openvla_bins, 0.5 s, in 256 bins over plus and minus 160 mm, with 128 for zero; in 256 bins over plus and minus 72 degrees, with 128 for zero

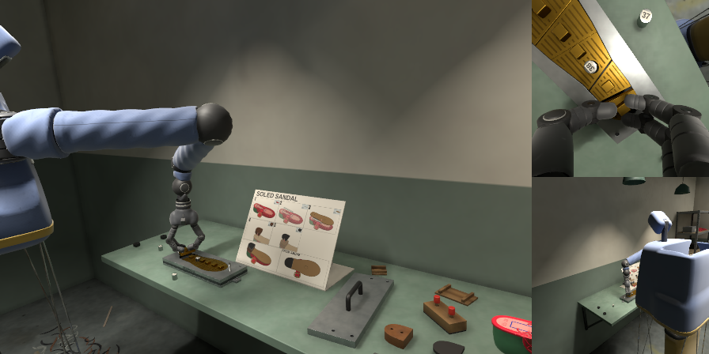R -323 296 1524, 2 98 18, -99 4 -11, 8, tips 0 -17 158, 15 15 161, -15 12 160. Base. Camera 620, -8 -98 -20

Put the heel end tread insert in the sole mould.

129 132 129 123 130 121 0 128 128 128 128 128 128 128 128 128 128 128 128
